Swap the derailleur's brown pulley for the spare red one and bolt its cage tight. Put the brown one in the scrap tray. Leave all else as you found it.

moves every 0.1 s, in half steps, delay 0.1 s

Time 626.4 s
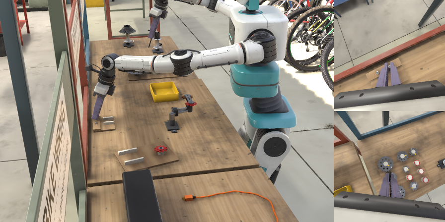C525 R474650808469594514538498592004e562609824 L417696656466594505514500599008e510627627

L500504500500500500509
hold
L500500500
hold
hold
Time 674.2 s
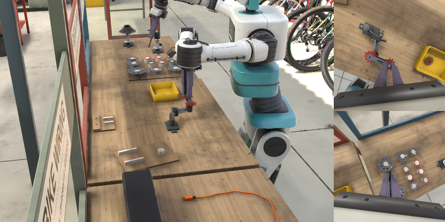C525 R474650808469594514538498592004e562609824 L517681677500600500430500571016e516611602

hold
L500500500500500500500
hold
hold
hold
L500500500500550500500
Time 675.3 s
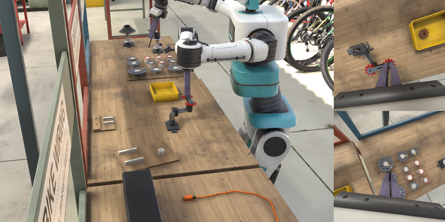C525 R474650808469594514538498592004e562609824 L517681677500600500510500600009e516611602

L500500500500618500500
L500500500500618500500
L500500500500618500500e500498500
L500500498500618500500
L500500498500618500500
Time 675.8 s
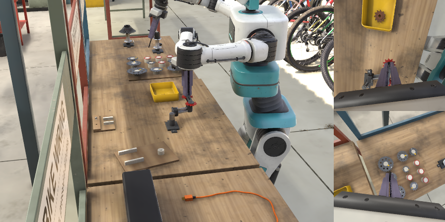C525 R474650808469594514538498592004e562609824 L517681677500600500594500535009e516613602

L500500498500618500500
L500500500500618500500
L500500500500618500500
L500500500500618500500e500496500
L500500500500618500500
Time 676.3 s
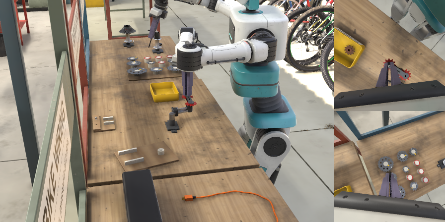C525 R474650808469594514538498592004e562609824 L517681677500600500573500431009e515614602

L500500500500618500500
L500500500500618502500
L500500500500618502500
L500500500500618500500
L500500500500618500500e500500498
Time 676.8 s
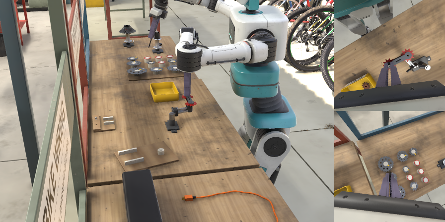C525 R474650808469594514538498592004e562609824 L517681677500600500470500405009e515615602

L500500500500618500500
L500500500500618500500
L500500500500610500510
L500500500500570500506
hold
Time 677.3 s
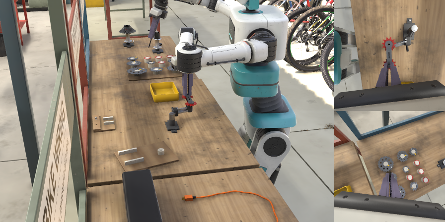C525 R474650808469594514538498592004e562609824 L517681677500600500403500478009e516615602

hold
L500500500500492500500
L500500500500450500500
L500500500500406500500e500494498
L500500500500386500500
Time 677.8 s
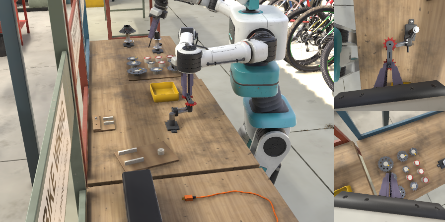C525 R474650808469594514538498592004e562609824 L517681677500600500409500458015e516616602

L500500500500382500500
L500500500500382500500
L500500500500382500500e500492500
L500500500500382500500
L500498500500382500500
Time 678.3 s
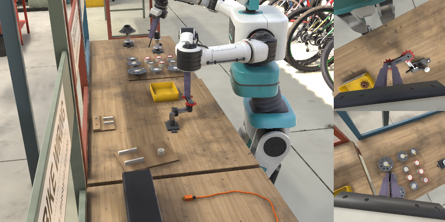C525 R474650808469594514538498592004e562609824 L517681677499600500498500400015e515614602

L500498500500382498500
L500500500502382500500
L500500500502382500500e502494500
L502500500500382500500
L500500500500382500500
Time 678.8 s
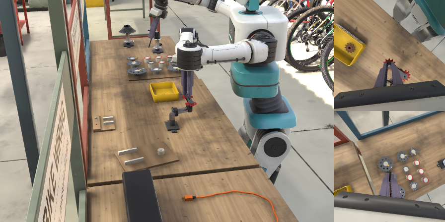C525 R474650808469594515538498592004e562610824 L517681677500600500589500454015e516613602

L500500500500382500500
L500500498500382500500
L500500500500382500500
L500500500500382500500e500490500
L500500500500382500500
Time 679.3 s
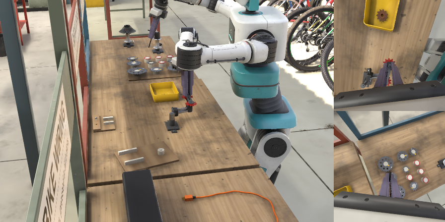C525 R474650808469594514538498592004e562610824 L517681677500600500580500559015e516613602

L500500500502382500500
L500502500502382500500
L500500500500382500500
L500500500500382500500
L500500500500382500500e500492500
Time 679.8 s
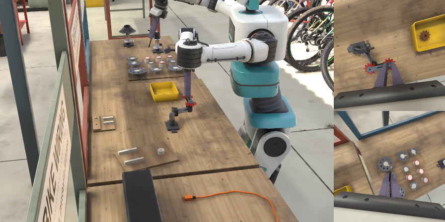C525 R474650808469594514538498592004e562609824 L517681677500600500482500598015e516612602

L500500500500390500485
L500500500500430500500
hold
hold
L500498500500500500500
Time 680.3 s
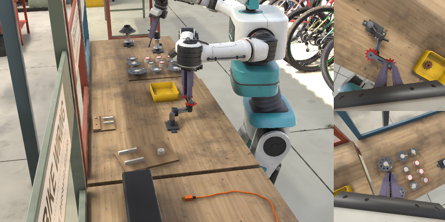C525 R474650808469594514538498592004e562609824 L517681677500600500426499568010e516611602

hold
hold
hold
L500500500498550500500
L500500500498600500500
L500500500500616500500
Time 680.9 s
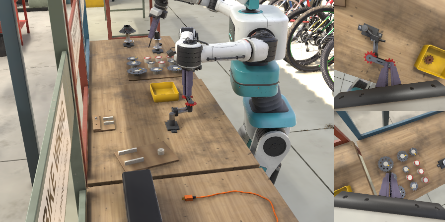C525 R474650808469594514538498592004e562609824 L517681677500600500446500584009e516611602

L500500500500618500500e501500496
L500500500500618500500
L500500500500618500500
L500500500500618500500
L500500500500618500500
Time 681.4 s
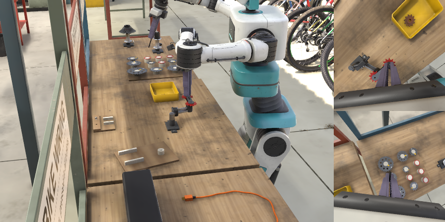C525 R474650808469594514538498592004e562609824 L517681677500600500552500586009e516612602

L500500500500618500500
L500500500500618500500e500498498
L500500500500618500500
L500500500500618500500
L500500500500618500500
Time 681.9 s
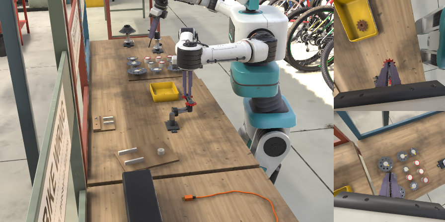C525 R474650808469594514538498592004e562609824 L517681677500600500600500491009e516613602

L500500500500618500500
L500500500500618500500
L500500500500618500500e500498500
L500500500500618502500
L500500500500618502500
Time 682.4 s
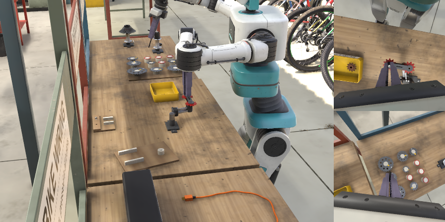C525 R474650808469594514538498592004e562609824 L517681677500600500536500407009e516614602

L500500500500618500500
L500500500500618500500
L500500500500618500500
L500500500500618500500e500498500
L500500500500618500500
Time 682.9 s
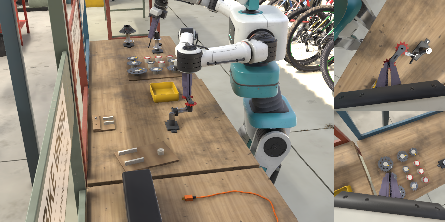C525 R474650808469594514538498592004e562609824 L517681677500600500432500427009e516615602

L500500500500610500510
L500500500500570500506
hold
hold
hold
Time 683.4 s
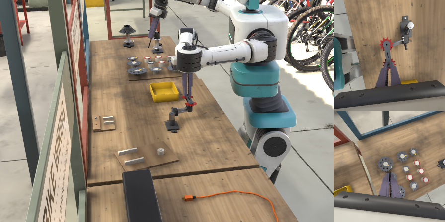C525 R474650808469594514538498592004e562609824 L517681677500600500402500482017e515615602

hold
L500500500500492500500
L500500500500452500500
L500500500500406500500
L500500498500386500500e501494496
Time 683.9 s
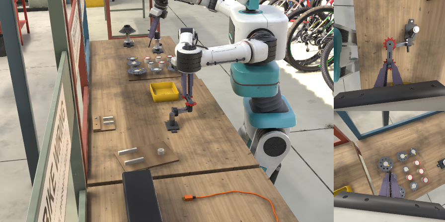C525 R474650808469594514538498592004e562609824 L517681677500600500409500458015e515615602

L500500498500382500500
L500500500500382500500
L500500502500382500500
L500498502500382500500e500492500
L500498500500382500500
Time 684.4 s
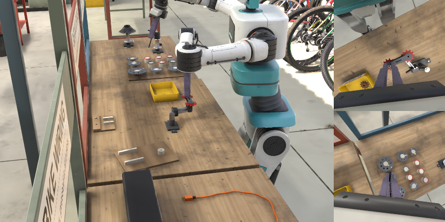C525 R474650808469594515538498592004e562608824 L517681677500600500498500400015e515615602

L500498500500382500500
L500498500500382500500
L500500500500382500500
L500502500502382500500e502492500
L500500500502382500500
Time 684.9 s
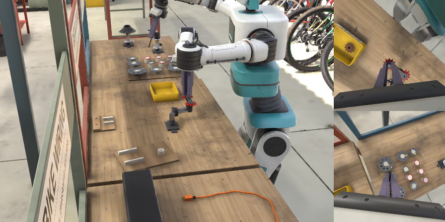C525 R474650808469594514538498592004e562609824 L517681677500600500589500454015e515614602

L500498498500382500500
L500500500500382500500
L500502500500382500500
L500500500500382500500
L500500500500382500500
